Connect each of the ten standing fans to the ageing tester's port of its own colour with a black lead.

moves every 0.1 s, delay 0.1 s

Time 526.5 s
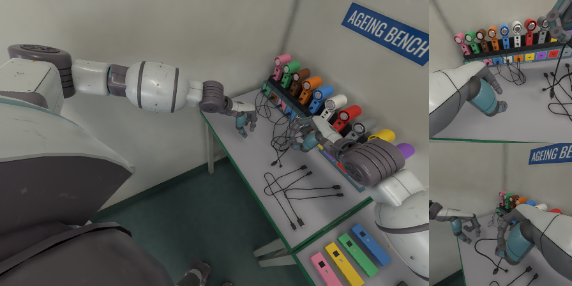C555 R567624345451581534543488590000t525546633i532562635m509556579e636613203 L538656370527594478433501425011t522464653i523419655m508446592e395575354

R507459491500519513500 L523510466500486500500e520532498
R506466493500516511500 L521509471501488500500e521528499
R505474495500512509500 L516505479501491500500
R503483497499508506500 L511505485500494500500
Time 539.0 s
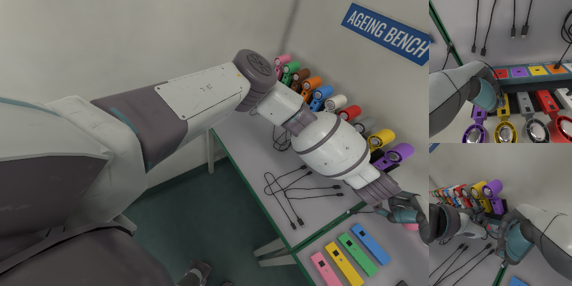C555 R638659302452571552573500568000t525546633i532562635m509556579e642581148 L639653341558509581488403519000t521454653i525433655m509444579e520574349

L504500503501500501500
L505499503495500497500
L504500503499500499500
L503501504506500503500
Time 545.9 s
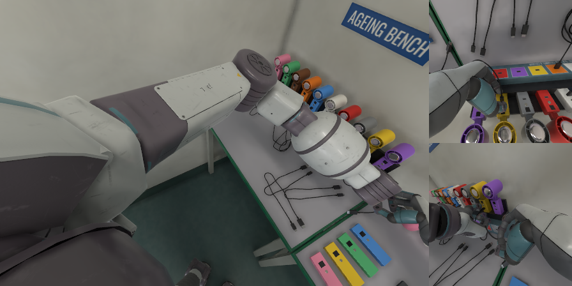C555 R638659301452571552573500568000t525546633i532562635m509556579e642581148 L639653341558508581489402518012t521465653i523419655m509445588e520573348

L489490481
L480480473m500500503
L473472472499499499500
L469473479492490496500e486494511
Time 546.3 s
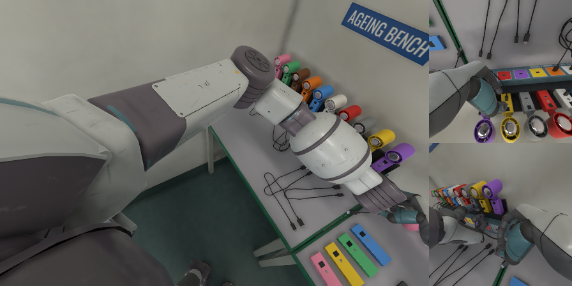C555 R638659301452571552573500568000t525546633i532562635m509556579e642581148 L633648333558508581489402518012t521465653i523419655m509445591e519572349

L469479488483481492500m500500501e482506509
L473488496477474489500e478518507
R499500501 L478495500475472488500e477525505
R496496502502502501500 L482499502475472487500
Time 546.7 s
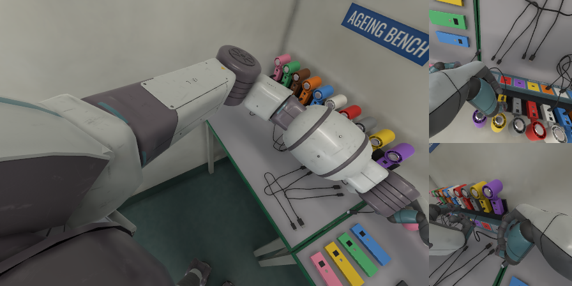C555 R638659302452571552573500568000t525546633i532562635m509556579e642581148 L620641329533527590467414538012t521465653i523419655m509445593e510576354

R490492503505504503500 L483500503475472487500
R484487505508506504500 L483501504475472487500
R479483507510507505500 L482502506475472487500
R476480508512508507500 L483502507475472487500
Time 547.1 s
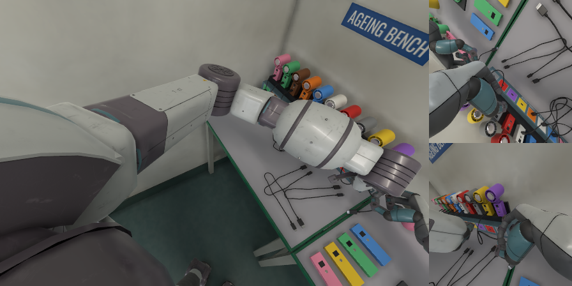C555 R632654304452563561578498563000t525546633i532562635m509556579e634592143 L612643330506555583436438546012t521465653i523419655m509445593e498588354

R474479509513509508500 L483503507475473488500
R473479509513510508500 L484504508475473488500e465525499
R473478509514510507500 L483505509476473488500
R472477509514510507500 L483505509476473487500
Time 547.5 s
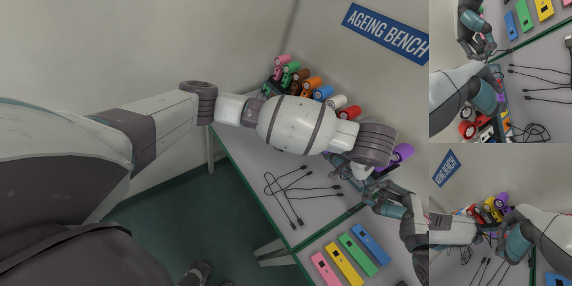C555 R622644308455545577586497552000t525546633i532562635m509556579e613615139 L604645332490582557412466533012t521465653i523419655m509445593e484599354

R472479510514510508500e428559506 L482507508475473487500
R472479510514510508500e425555512 L483508508475473487500
R473480510513510507500e424549517 L483508508475473488500
R477481509511509506500 L484509507475473488500
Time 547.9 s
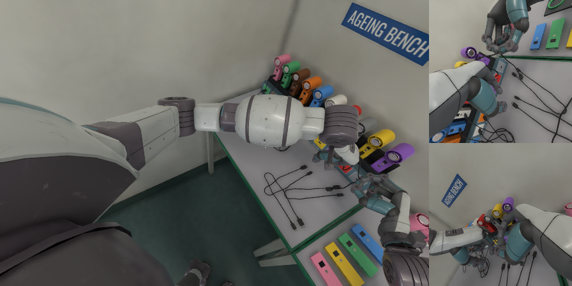C555 R612634312463526589592498539000t525546633i532562635m509556579e584636142 L597649333490598520401490503012t521465653i523419655m509445593e467611349

R481485507509507505500 L486510506476473487500
R487491505507505504500 L488514503476473488500
R492494504505503503500 L491515501477474488500
R496496502 L498516497480478490500
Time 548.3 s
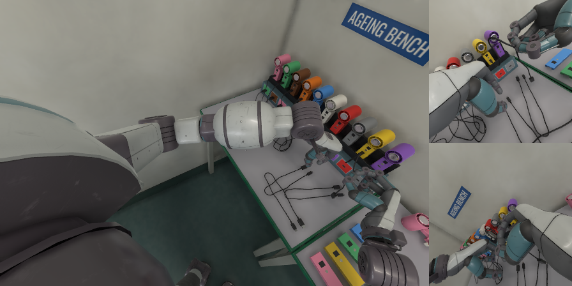C555 R606629314469515594595500531000t525546633i532562635m509556579e566645148 L593653334507599484406501467012t521465653i523419655m509445593e453624340

L504516494484482492500
L510513491490488495500
L511510491495494497500
L508506494
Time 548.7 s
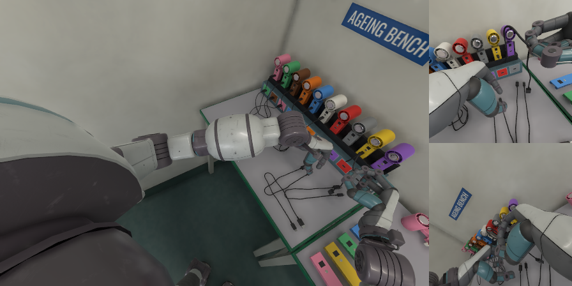C555 R606629314469514594595500531000t525546633i532562635m509556579e565645148 L596658330519594471413502450012t521465653i523419655m509445593e450632331

hold
hold
hold
hold
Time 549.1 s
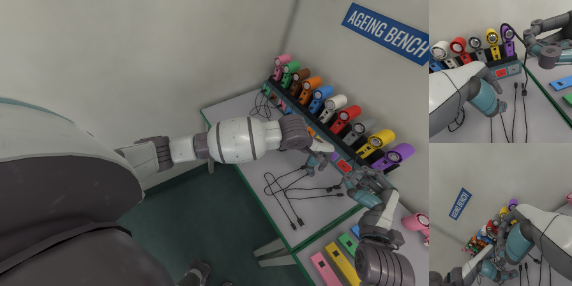C555 R606629314469514594595500531000t525546633i532562635m509556579e565645148 L597659330519594471414502450012t521465653i523419655m509445593e451632330

hold
hold
hold
hold
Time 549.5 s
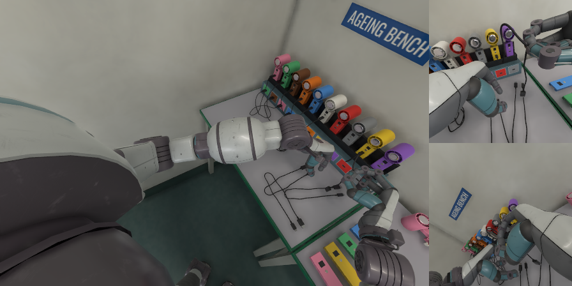C555 R606629314469514594595500531000t525546633i532562635m509556579e565645148 L597659330519594471413502450012t521465653i523419655m509445593e451632330

hold
hold
hold
hold
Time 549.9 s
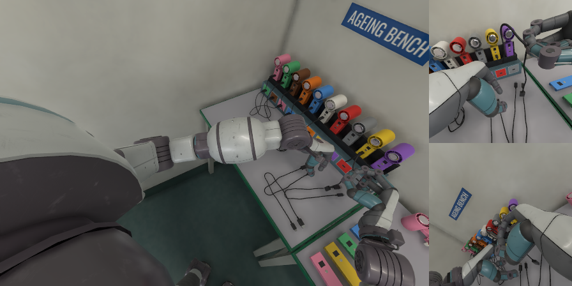C555 R606629314469514594595500531000t525546633i532562635m509556579e565645148 L597659330519594471413502450012t521465653i523419655m509445593e451632330

R498500505500496500500
R496500510501491500500
R496500515501486500500
R495501517500483500500
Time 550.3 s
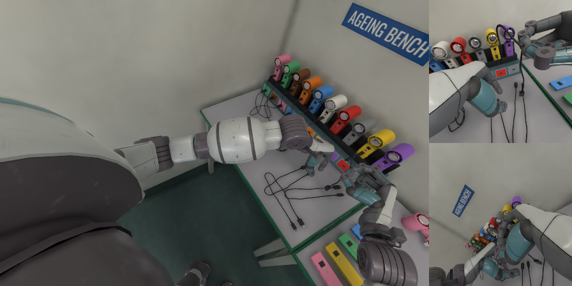C555 R604629318460513590591500541000t525546633i532562635m509556579e579641148 L597659330519594471413502450012t521465653i523419655m509445593e451632330

R495500517499483500500
R495500515499485500500 L500499500500499500500
R496500511500488500500 L498497500502495501500
R497500507500492500500 L498495500504490502500
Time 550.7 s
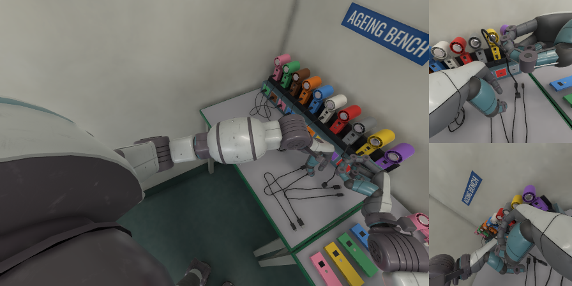C556 R600629324442514580581500559000t525546633i532562635m509556579e607628151 L596658330519594472415502448012t521465653i523419655m509445593e451633330

R499500503 L502497496506486503500
L506501491507485503500e516512484
R500500500500499500500 L509511487505490502500e515511484
L511517486503496501500e512509486
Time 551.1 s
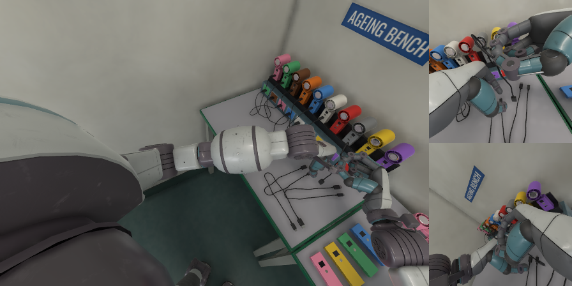C555 R600629325439514578579500561000t525546633i532562635m509556579e611625152 L598659328520596483425504434012t521465653i523419655m509445593e456637324

L509519489e507507489
L505515492e503505492
L498508495e497503496
L495502495
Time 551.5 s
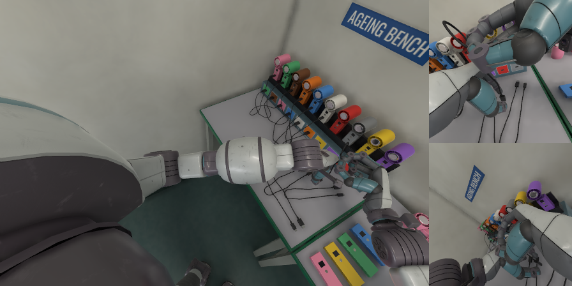C556 R600629325439514578579500562000t525546633i532562635m509556579e612625152 L601665324520597484426504433012t521465653i523419655m509445593e457639321

L493500496
L494500497
L496500498
R500500500
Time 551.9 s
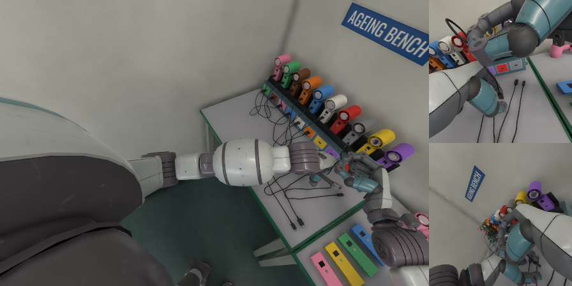C555 R600629325439514578579500562000t525546633i532562635m509556579e612625152 L598665323520597484426504433012t521465653i523419655m509445593e455640320

hold
L500500500
hold
L500500501499501500500t500499501i500503500
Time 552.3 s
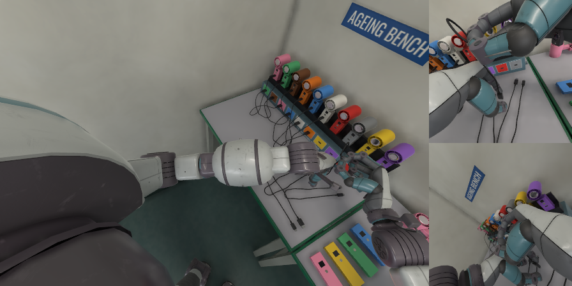C555 R600629325439514578579500562000t525546633i532562635m509556579e612625152 L598665323520597484426504433012t521465653i523419655m509445593e455640320

L502500502498504501500t500497500i500505500
L503499504498507501500t500496500i500505500
L504499505498509502500t500495500i501505500
L503500505497509502500i501505500
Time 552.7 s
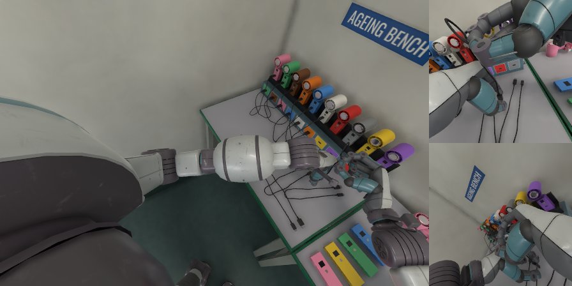C555 R600629325439514578579500562000t525546633i532562635m509556579e612625152 L599665324517597480420501440005t522461653i524425655m509445593e456637324

L504499504496509502500t500496500i501505500
L503499503497508501500t500496500i501505500
Lt500496500i500505500
L500500501t500496500i500505500
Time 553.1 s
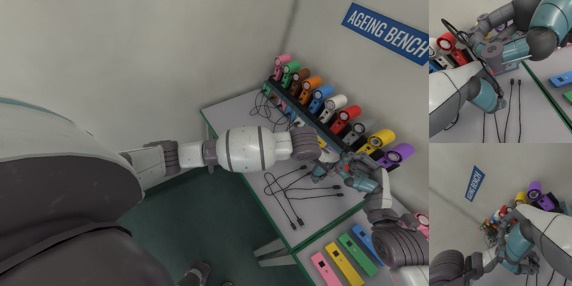C556 R600629325439514578579500562000t525546633i532562635m509556579e612625152 L600665325513596475414498448000t522457653i525430656m509445593e457634328

Lt500496498i500505498m500500499
Lt501490496i502511495m500500496
Lt502484494i503515493
Lt501484495m500500496
